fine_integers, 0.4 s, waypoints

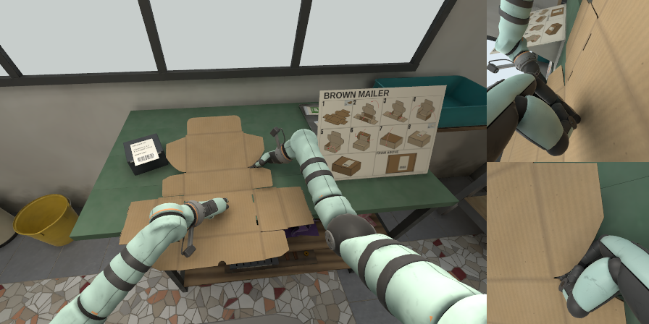R 599 -93 872, -26 87 -42, 72 -11 -68, 0, tips 18 37 68, 14 44 105, 5 37 62. L 463 19 853, 50 -8 -86, -30 92 -26, 0, tips 18 -37 67, 15 -38 104, 5 -37 63. Base. Head -6 41. Camera 121 -10 1411, 69 -8 -72, -11 -99 1
59894,-9311,87173,-17597,-9744,-2817,0,1793,3663,6752,1386,4388,10526,503,3661,6153,46255,1940,85298,-4967,25811,-2510,0,1790,-3679,6750,1475,-3839,10389,478,-3654,6276,0,0,0,-1084,7223

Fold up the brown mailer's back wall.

58766,-8585,88373,-15201,-9814,-4538,0,1794,3672,6703,1577,3551,10196,483,3647,6240,46229,2063,84698,-4979,25878,-2435,0,1860,-3784,6801,1469,-3972,10400,477,-3655,6269,-51,4,5,-1083,7223
